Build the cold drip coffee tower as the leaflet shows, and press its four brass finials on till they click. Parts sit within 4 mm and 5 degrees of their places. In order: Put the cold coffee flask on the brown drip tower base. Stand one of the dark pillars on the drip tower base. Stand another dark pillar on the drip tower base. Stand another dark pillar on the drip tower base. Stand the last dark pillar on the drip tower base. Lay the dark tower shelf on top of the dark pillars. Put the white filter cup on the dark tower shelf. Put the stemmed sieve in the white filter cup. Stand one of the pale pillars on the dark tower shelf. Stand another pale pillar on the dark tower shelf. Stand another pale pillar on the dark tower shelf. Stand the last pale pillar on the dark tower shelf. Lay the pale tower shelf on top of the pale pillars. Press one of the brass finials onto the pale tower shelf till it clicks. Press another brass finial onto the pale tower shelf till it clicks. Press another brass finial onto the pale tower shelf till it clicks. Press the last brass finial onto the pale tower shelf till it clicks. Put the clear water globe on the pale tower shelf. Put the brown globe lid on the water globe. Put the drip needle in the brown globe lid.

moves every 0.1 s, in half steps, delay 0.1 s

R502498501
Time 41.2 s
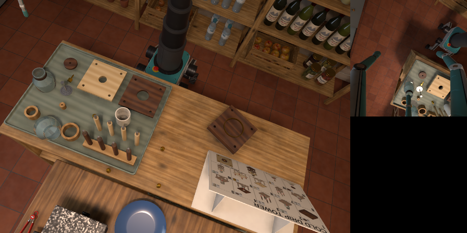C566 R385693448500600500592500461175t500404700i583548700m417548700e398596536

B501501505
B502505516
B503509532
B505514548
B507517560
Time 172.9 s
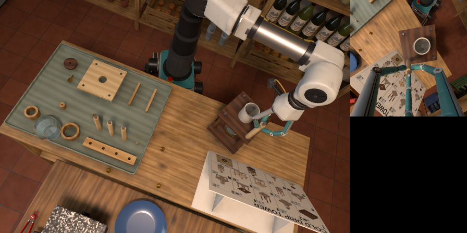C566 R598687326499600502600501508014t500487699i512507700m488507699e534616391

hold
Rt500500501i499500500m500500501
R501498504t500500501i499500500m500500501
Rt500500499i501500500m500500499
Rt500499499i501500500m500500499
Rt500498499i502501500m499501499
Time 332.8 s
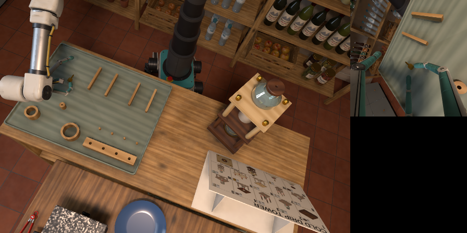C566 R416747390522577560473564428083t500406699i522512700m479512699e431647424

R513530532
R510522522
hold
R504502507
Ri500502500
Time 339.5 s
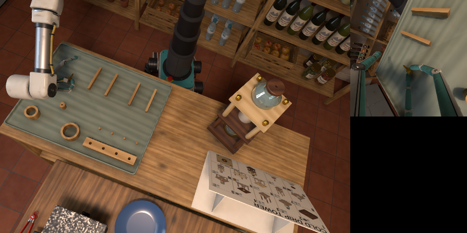C566 R418752395523577560472564429070t500406699i510506701m484508702e429648426

Ri498504497
Ri499504497
Ri498501497
Ri497497498
Ri495493500
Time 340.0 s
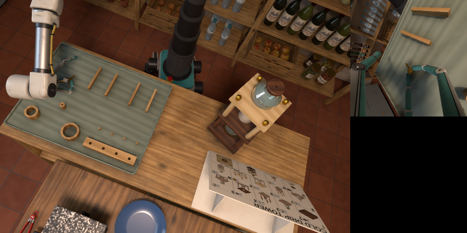C566 R418752395523577560472564429072t500406699i513510698m486508702e429648426

Ri495492502
Ri495493502
Ri494496501
Ri493500499
R503494503i492506497
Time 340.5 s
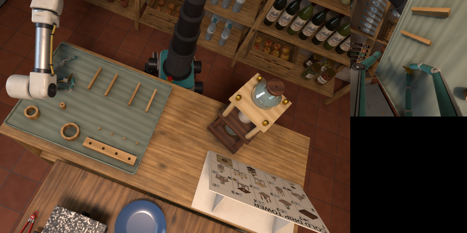C566 R418752395523576560472564429069t500406699i512502701m486508702e429648426

R503482503i494511497
R502468501i497515497
R502450501i498511497
R503440503i498501497
R503436503i498487498
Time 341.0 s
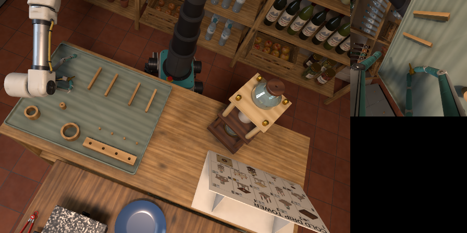C566 R418748395523577560472564429077t500406699i512519699m486510702e427646428

R503440503i495481499
R503456503i498483500
hold
hold
Ri498512501m504499499
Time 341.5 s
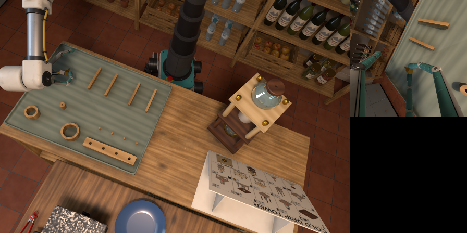C566 R418739395523577560472564429070t500406699i513497699m488511702e423641432

Ri500516502m505498500
Ri501517501m506498500
R513490501498500501500i496512499
R532478495494500502500i491502498e491484507
R558462492488500501500i487489496e477470521
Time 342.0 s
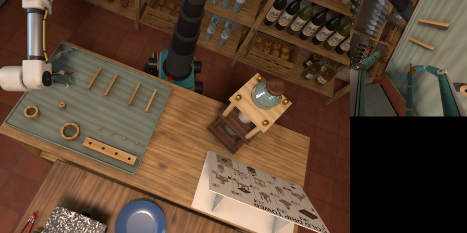C566 R419739394523577560472564429076t500406699i515520701m489510703e423641432

R585446486484502502500
R609434481480504504500
R623426478478506504500i492499498m508499498
R631422477476506505500i493503499m510497497
R633420477476506505500i494504499m510496497
